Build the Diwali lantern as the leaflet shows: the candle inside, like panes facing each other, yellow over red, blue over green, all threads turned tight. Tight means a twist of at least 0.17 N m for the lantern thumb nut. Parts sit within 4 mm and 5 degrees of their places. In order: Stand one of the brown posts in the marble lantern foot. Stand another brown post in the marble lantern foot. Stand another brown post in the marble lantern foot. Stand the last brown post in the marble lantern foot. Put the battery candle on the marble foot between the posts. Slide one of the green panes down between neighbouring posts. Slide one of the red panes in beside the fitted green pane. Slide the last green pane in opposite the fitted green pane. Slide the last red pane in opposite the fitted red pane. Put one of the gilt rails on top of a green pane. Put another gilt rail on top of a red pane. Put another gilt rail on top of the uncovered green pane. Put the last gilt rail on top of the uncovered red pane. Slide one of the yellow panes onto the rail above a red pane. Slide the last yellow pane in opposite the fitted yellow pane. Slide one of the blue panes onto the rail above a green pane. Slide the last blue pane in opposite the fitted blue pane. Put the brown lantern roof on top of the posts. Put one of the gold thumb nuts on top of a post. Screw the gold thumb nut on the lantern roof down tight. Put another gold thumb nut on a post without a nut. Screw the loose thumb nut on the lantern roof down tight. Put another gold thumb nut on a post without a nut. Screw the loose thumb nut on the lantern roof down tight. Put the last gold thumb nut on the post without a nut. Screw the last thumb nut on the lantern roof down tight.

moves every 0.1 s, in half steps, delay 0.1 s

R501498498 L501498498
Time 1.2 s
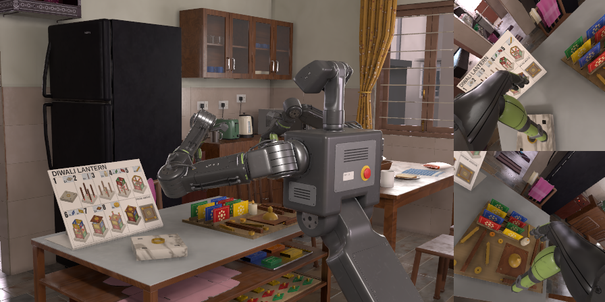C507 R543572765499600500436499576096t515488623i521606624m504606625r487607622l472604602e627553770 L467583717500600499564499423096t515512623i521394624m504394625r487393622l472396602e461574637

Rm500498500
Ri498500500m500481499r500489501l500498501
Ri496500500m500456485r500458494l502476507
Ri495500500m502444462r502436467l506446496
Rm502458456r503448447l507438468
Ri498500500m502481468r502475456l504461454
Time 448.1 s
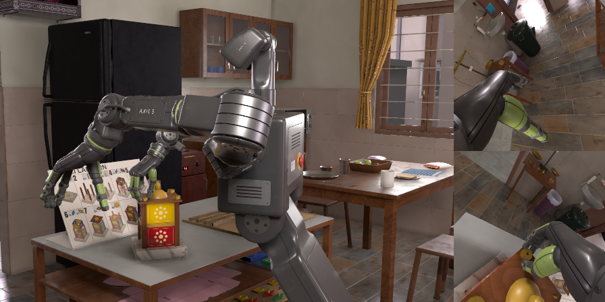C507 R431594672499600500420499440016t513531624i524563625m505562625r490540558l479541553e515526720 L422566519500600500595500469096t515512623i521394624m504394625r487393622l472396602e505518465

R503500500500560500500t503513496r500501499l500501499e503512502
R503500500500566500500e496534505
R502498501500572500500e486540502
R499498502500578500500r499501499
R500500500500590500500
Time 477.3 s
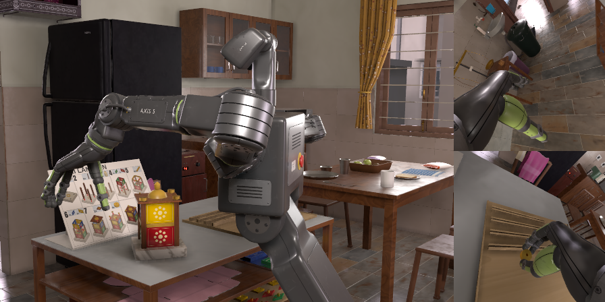C507 R501618768499600500459499591016t515530625i524562626m506561625r490540559l479539553e574542714 L423566519500600500595500469096t515512623i521394624m504394625r487393622l472396602e505519465

R438448445500432500500
R437450444500432500500
R437452444499432502500r500502499l500501499e488504506
R437454444499432502500e480510510
R435456446500432500500
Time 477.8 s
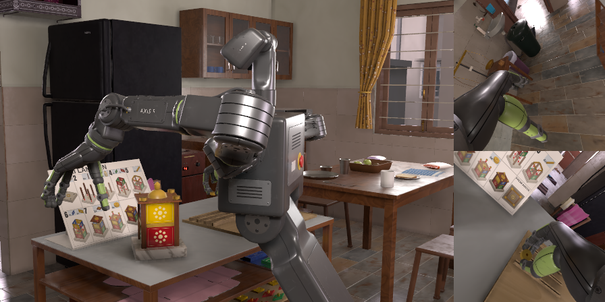C507 R484605753498600500413498549016t515530625i524562626m506561626r490542557l478541551e575540713 L423566519500600500595500469096t515512623i521394624m504394625r487393622l472396602e505519465

R437460447498432499500
R438462445498432499500
R437464444499432502500
R438466445499432502500
R438468445500432500500
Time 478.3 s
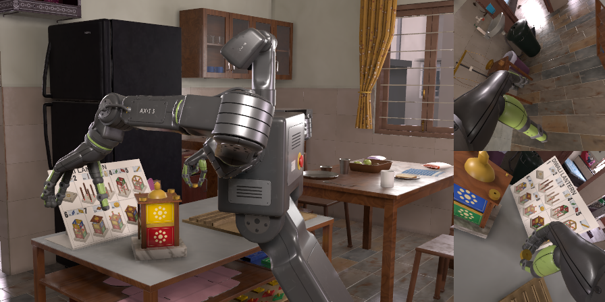C507 R468594738498600499401498487016t515530625i524562626m506561626r490542556l478541551e564541719 L423566520500600500595500469096t515512623i521394624m504394625r487393622l472396602e505519465

R438470445500432500500
R438472445500432500500
R438474445500432500500
R438478445500432500500
R438480445500432500500e392490499 Le500502500
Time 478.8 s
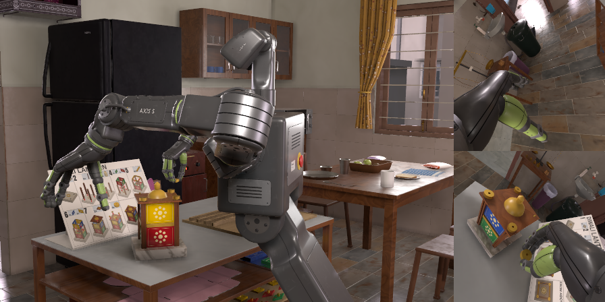C507 R451587723499600499428499430016t515530625i524562626m506561626r490542556l478541551e541540724 L422566520500600500595500469096t515512623i521394624m504394625r487393622l472396602e505519465

R439482444500432500500e387488490
R439482444500434500500e384490480
R441486445500434500500e382492469
R441488445500432500500
R441488445502432501500
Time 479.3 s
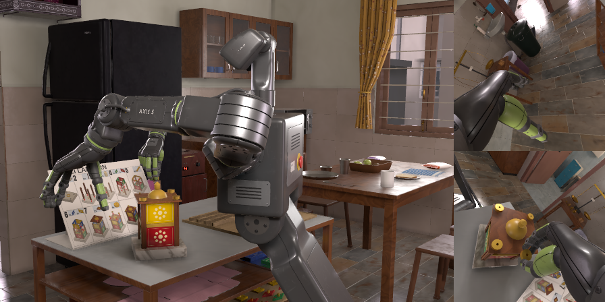C507 R434583708500600499484499401016t515530625i524562626m506561626r490542556l478541551e510538720 L422566520500600500595500469096t515512623i521394624m504394625r487393622l472396602e505519465

R443492449502436501500
R460512463500454500500
R479528478500474500500
R495522494
R502506501
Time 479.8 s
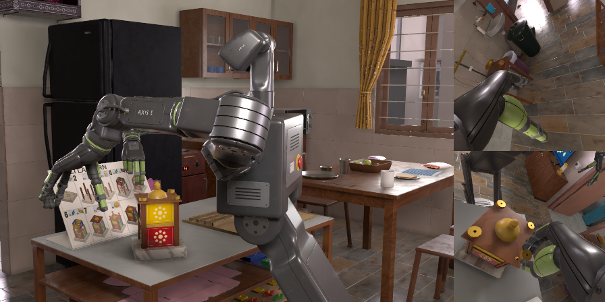C507 R423586698500600499527499404016t515530625i524562626m506561626r490542556l478541551e485539706 L422566519500600500595500469096t515512623i521394624m504394625r487393622l472396602e505519465

hold
hold
hold
hold
R504498501
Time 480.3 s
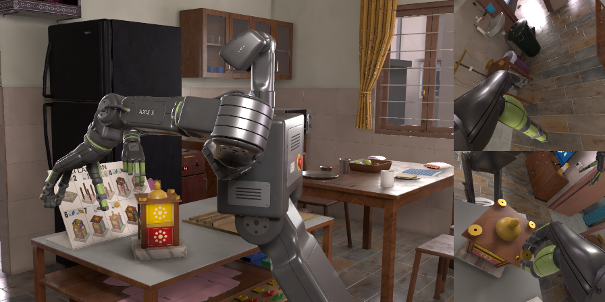C507 R423586698500600499527499404016t515530625i524562626m506561626r490542556l478541551e484540706 L422566519500600500595500469096t515512623i521394624m504394625r487393622l472396602e505519465

R507498500
hold
R504498501500498500500
hold
Rt500512496r499501499l500501500
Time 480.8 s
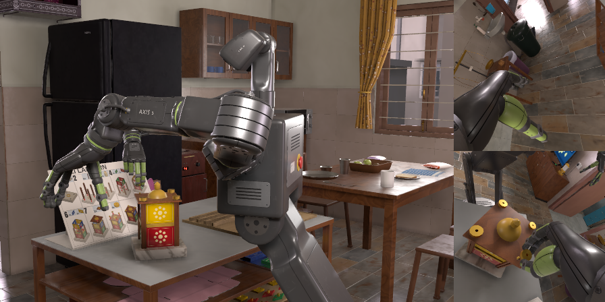C507 R423586698500600499527499404016t515530625i524562626m506561626r490542556l478541551e485540706 L422566519500600500595500469096t515512623i521394624m504394625r487393622l472396602e505519465

R502500501
R503504500
R503508500
R503508500
R502508501
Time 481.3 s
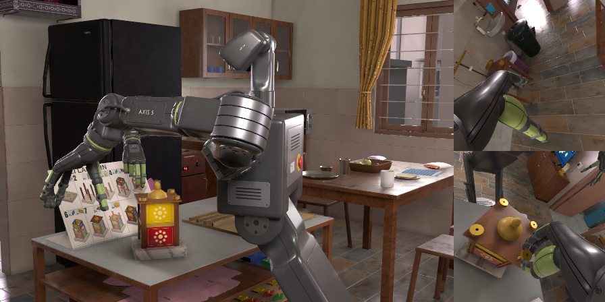C507 R423588698500600499528499404016t514530624i524561626m506561626r490543556l478542551e485540706 L422566519500600500595500469096t515512623i521394624m504394625r487393622l472396602e505519465

R502508501
R503508500
R503508500
R504508501
R504510501
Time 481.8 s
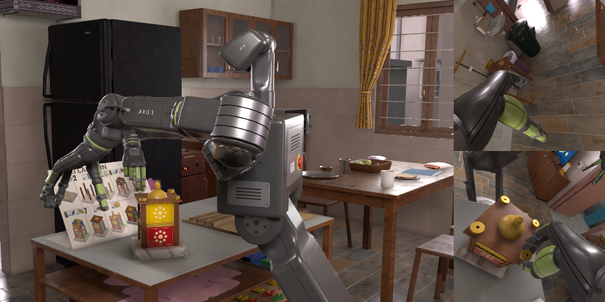C507 R423591698500600499527499404016t514530624i524561626m506561626r490543556l478542551e485542706 L422566519500600500595500469096t515512623i521394624m504394625r487393622l472396602e505519465

R503510500
R502508501e497498498
R502508501
R502508501
R503508500
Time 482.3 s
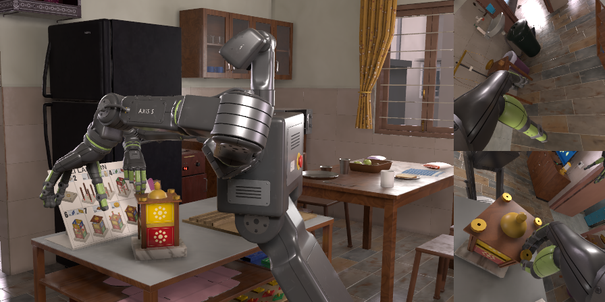C507 R423593698500600499528499404016t514530624i524561626m506561625r490543556l478542551e484542706 L422566519500600500595500469096t515512623i521394624m504394625r487393622l472396602e505519465

R503498500
hold
hold
hold
R503498502
hold
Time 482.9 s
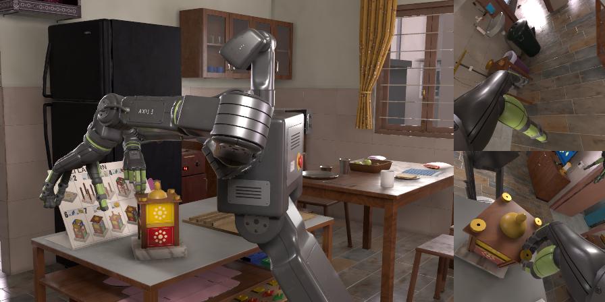C507 R423593698500600499528499404016t514530624i524561626m506561625r490543556l478542551e485542706 L422566519500600500595500469096t515512623i521394624m504394625r487393622l472396602e505519465

R502498501500508500500t502516496i499491497m500493497
R501498498502526501500t502517496i499490497m500492497
R501500498502548501500
R503500502502572501500i498491497
R503500502502592501500t503514496i498492497m500494497e590494553
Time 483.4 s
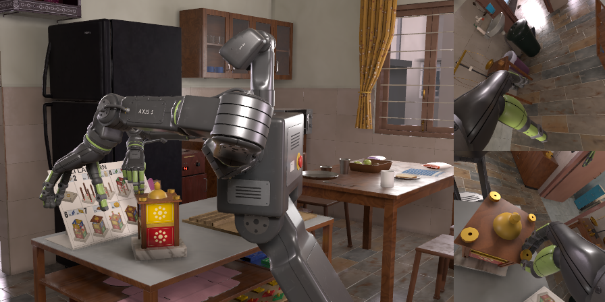C507 R423593698500600500502500400015t514530625i525560626m506561625r490543556l478542551e490543710 L422566519500600500595500469096t515512623i521394624m504394625r487393622l472396602e505519465

R503500502499606502500t503511497i498494498m500495498
R504500501499606502500t503509498i498495498m500496498
R504500501499596502500t503508498r500500501e577478526 L502498501e497500500
R503500500499588502500t502510497
R503500500499580502500t502512497i499493498m500495498
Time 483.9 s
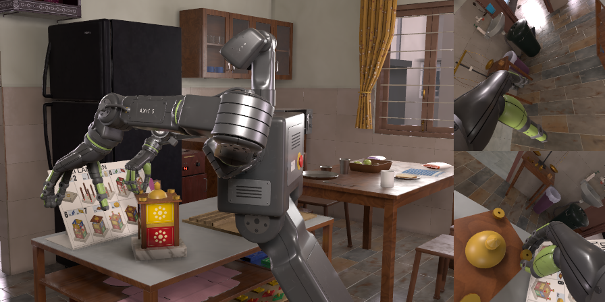C507 R423593698500600500421500438017t514529625i524561626m506561625r490543556l478542551e513539721 L422566520500600500595500469096t515512623i521394624m504394625r487393622l472396602e505519465

R503498500499574502500t503515496i499492498m500494498e526476504
R503498500500572500500t503517495i499491497m500493497r500500499
R503498500500572500500t503517495m500492497
R503500500500572500500i498491497e492482497
R501500498500572500500t503515496
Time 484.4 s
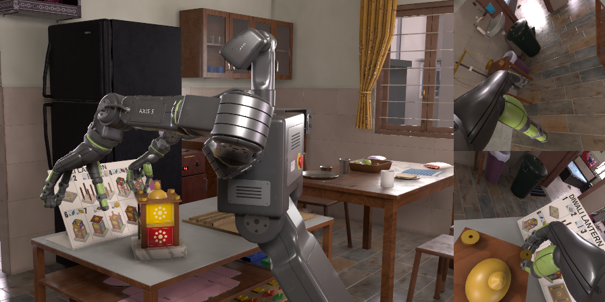C507 R424593698499600499400499503016t514530624i525561626m506561625r490543556l478542551e520534723 L422566519500600500595500469096t515512623i521394624m504394625r487393622l472396602e505519465

R501498498500578500500
R503500500500592500500
R502500501501602498500e423486474
R500500500501610498500t503514496m499493497
R501498498501614498500i498492497e404488455
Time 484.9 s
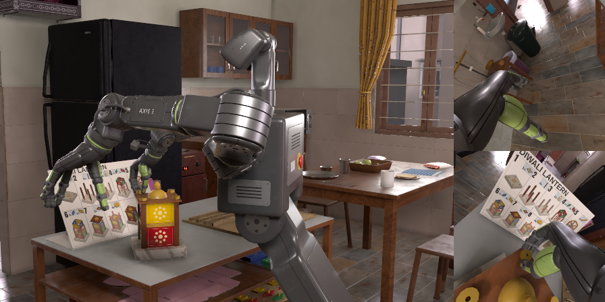C507 R424593698498600499434500575016t515530625i525561626m506561625r490543556l478542551e509531719 L422566520500600500595500469096t515512623i521394624m504394625r487393622l472396602e505519465

R501498498501616498500m500494498
R501500498500616497500
R501500498498614499500e419500441
R504500498500614497500e426478434
R504498498500616497500e433476432
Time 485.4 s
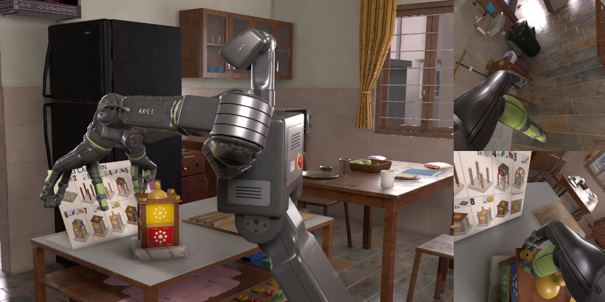C507 R423594698498600500534501594016t515530624i524561625m507561625r490543556l478542551e486530706 L422566519500600500595500469096t515512623i521394624m504394625r487393622l472396602e505519465

R501498498498602499500t503516496m499493497e448488442
R501498498500558500500
hold
hold
Rt503513496
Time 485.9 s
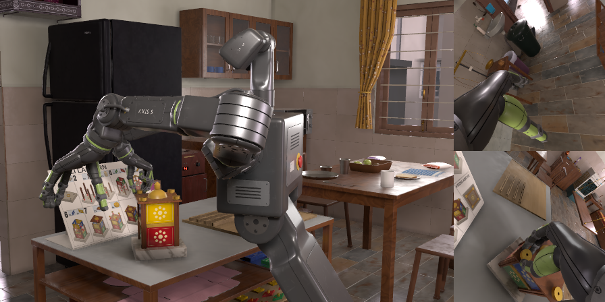C507 R423594697499600500581501559016t515530625i525561625m506561625r490543556l478542551e475527695 L422566519500600500595500469096t515512623i521394624m504394625r487393622l472396602e505519465

Rm500494498
Rt502511497i498493498m500495498
R502500501500492500500t500505499i499497499m500498499
R502500501500480500500t499500500i500501500m500501500
R503500502499456502500t500498500i500502500m500503500e515480513
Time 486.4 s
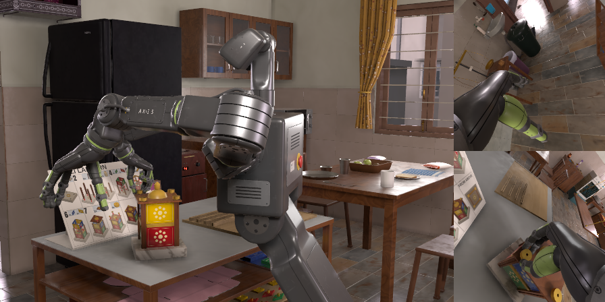C507 R423594697499600500578501563017t516530625i524562626m506561625r490543556l478542551e475527695 L422566519500600500595500469096t515512623i521394624m504394625r487393622l472396602e505519465

R503500502499428502500t500496500i500504500m500505500
R503498502500404500500t499493500i500508500m500509500r500499502l500499501
R503498502500390500500i500507500r500498506l501498505e557472544
R503496502500384500500t499497500i500504500m501504500r500499505l500498504
R504498501500382500500t500500499i499500500r500499503l501498504
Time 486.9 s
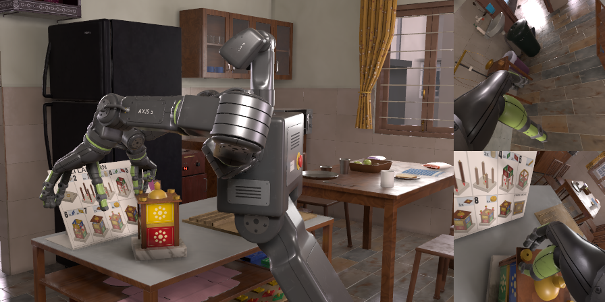C507 R423594698499600500508500600033t515523625i524570626m506570625r490541559l478540553e485521703 L422566519500600500595500469096t515512623i521394624m504394625r487393622l472396602e505518465

R503498500500382500500r500500502l501499504e593516562
R502498501499384502500t500501500r500500502l501499504
R502498504499390502500r500500502l500500503
R502498504499400502500r500500502l500500502e578518532
R502498501499408502500r500500502
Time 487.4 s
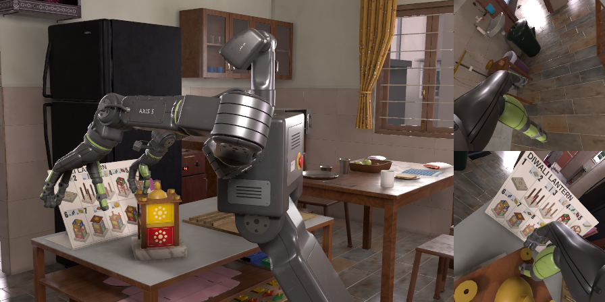C507 R424594698499600500416500554031t515523625i523570626m507570625r490541563l478539559e509524718 L422566520500600500595500469096t515512623i521394624m504394625r487393622l472396602e505519465

R500498503499420502500r500500502
R500498503498432499500
R499498502498436499500r500499501
R499498502499434502500e505530506
R500498503499434502500
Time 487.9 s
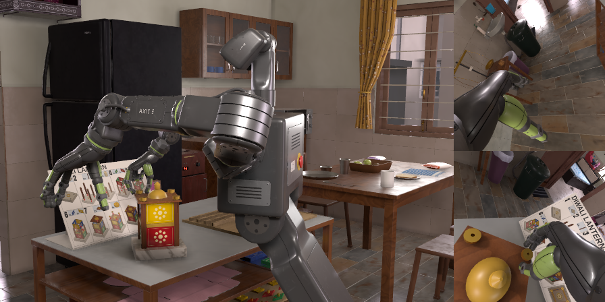C507 R423593698500600500401500487031t515524625i523570626m507570625r490541566l478539560e519527721 L422566519500600500595500469096t515512623i521394624m504394625r487393622l472396602e505519465

R502498504499434502500
R502498501500432500500
R500498500502424501500
R500498497500414500500
R501500498500404500500
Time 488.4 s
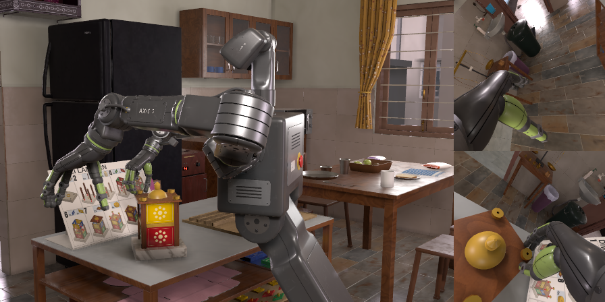C507 R423593699499600500430500428031t515524625i523570626m507570625r490540566l478539560e514535721 L422566520500600500595500469096t515512623i521394624m504394625r487393622l472396602e505519465

R500500500500392500500e402512458
R500498500500384500500
R500498497500382500500
R502498497503384500500
R503498500503390500500
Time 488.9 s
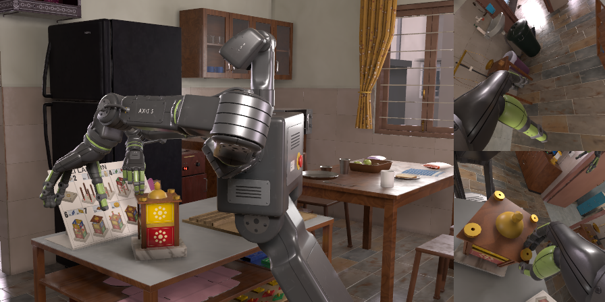C507 R423594698499600499526499403031t515524625i523570626m507570625r490540566l478539560e488540709 L422566520500600500595500469096t515512623i521394624m504394625r487393622l472396602e505518465

R504496501503404500500e426490422 Le500498500
R504496501503442500500
R502494504503480500500
hold
hold
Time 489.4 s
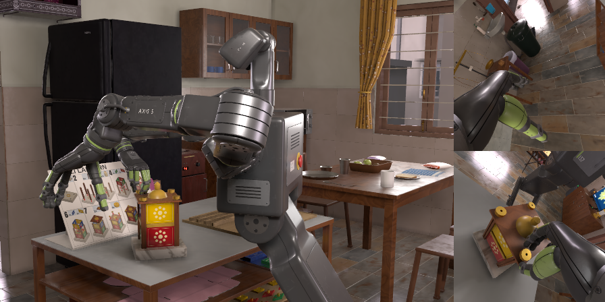C507 R423594698499600499574500432031t515524625i523570626m507570625r490540566l478539560e473539695 L422566519500600500595500469096t515512623i521394624m504394625r487393622l472396602e506518465

hold
Rt500502500i500498500m500499500
R503498500500506500500t500506500i500494500m500495500
R503500500500514500500
R503500502500524500500t500506500i500494500m500495500
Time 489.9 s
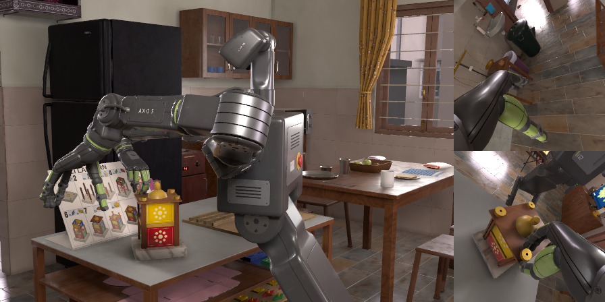C507 R423594698499600499571500430025t515527625i523566626m507568625r490540566l478539560e473539694 L422566519500600500595500469096t515512623i521394624m504394625r487393622l472396602e506518465

R505498504500534500500t500505500i500495500m500495500
R503500502502556501500t500500499i500499499m500495500
R503500502502580501500t501505498i500496498m500499499e566494562
R503498502499600502500t502511497i499494498m499498499r500500497l501501498
R505498504499612502500t503517496i499491498m499497498e605488576
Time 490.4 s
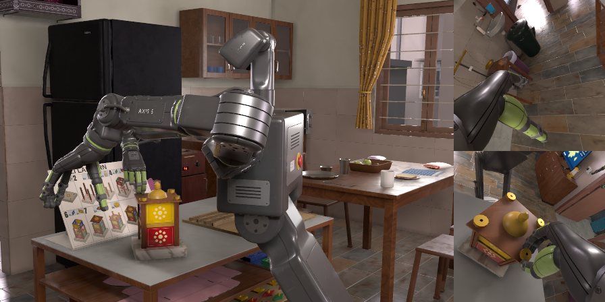C507 R423594698500600501526501404018t514530624i524563625m507562625r490540566l478539560e482539704 L422566519500600500595500469096t515512623i521394624m504394625r487393622l472396602e506518465

R503496502499616502500t503516496m499495498r500500497l501500497
R504496501499616502500i498489497m500494498r500500497l501500497e607482553
R503496500499606502500t504514496
R504498498500594503500m500494498r500500497l500500498
R501498498500582503500r500501497l500500498e555468513
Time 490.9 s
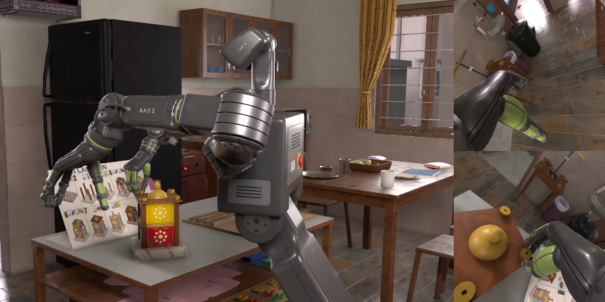C507 R423594699500600500431500428015t513532624i524563626m506561625r490540561l479540555e509535720 L422566520500600500595500469096t515512623i521394624m504394625r487393622l472396602e505518465

R501496498499572504500
R501496498499564502500t505515495m500495498r500501497l500501498e523460499
R504498498500562500500
R502498497500562500500e504486498
R502498497500564500500r500501499l500501498e500514503
